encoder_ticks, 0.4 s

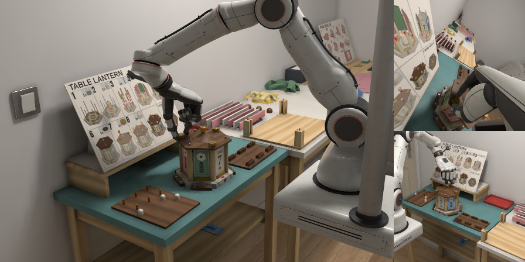R joints -18 28 91 -63 99 98, 609 48 168, -1 0 -100, -17 -98 0, 12, tips 22 43 177, 22 90 178, 10 63 98, -14 59 88, -31 58 79. Torso joints 530. Base. Camera -337 1160 720, 58 -73 -35, -79 -61 -3
1841,2369,3078,1336,3176,3164,12,22,43,177,22,90,178,10,63,98,-14,59,88,-31,58,79,530,0,0,2048

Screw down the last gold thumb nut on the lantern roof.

1841,2369,3078,1336,3176,3164,2,3,51,177,40,82,179,10,63,98,-14,59,87,-30,58,79,530,0,0,2048
